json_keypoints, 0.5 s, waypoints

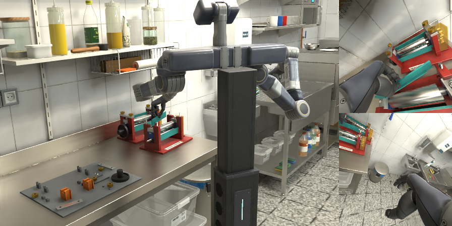R 281 -461 362, 0 0 -100, 100 1 0, 70, tips 15 4 124, 24 89 126, 6 89 125, -10 41 65, -22 39 59. L 634 95 191, 6 6 -100, -68 -72 -9, 0, tips 15 -40 123, 23 -53 126, 6 -53 125, -10 -43 56, -22 -42 51. Base. Camera -1357 740 768, 91 -33 -26, -35 -94 -3
{"right": {"points": [281.1, -461.2, 482.3, 236.2, -461.4, 362.2, 326.4, -460.9, 362.3], "thumb": [14.8, 4.0, 124.5], "index": [23.8, 88.9, 125.6], "middle": [6.4, 89.4, 125.3], "ring": [-9.9, 40.6, 65.5], "little": [-21.7, 39.2, 59.1]}, "left": {"points": [626.8, 87.9, 310.4, 627.2, 88.1, 190.0, 640.9, 102.6, 191.7], "thumb": [15.4, -40.1, 123.4], "index": [23.4, -53.3, 125.5], "middle": [6.3, -53.3, 125.1], "ring": [-10.2, -43.0, 56.1], "little": [-21.9, -41.7, 50.7]}, "base": [0.0, 0.0, 0.000]}

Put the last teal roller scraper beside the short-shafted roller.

{"right": {"points": [281.6, -463.2, 481.3, 236.5, -463.2, 361.3, 326.8, -462.7, 361.4], "thumb": [14.7, 4.1, 124.5], "ring": [-9.9, 40.5, 64.8], "little": [-21.4, 39.2, 58.7]}, "left": {"points": [626.8, 85.8, 309.4, 627.1, 86.1, 189.0, 640.9, 100.6, 190.7], "thumb": [21.5, -81.0, 96.5], "index": [17.7, -29.8, 113.2], "middle": [4.2, -32.2, 112.0], "ring": [-10.6, -42.5, 55.7], "little": [-21.5, -41.7, 50.7]}}
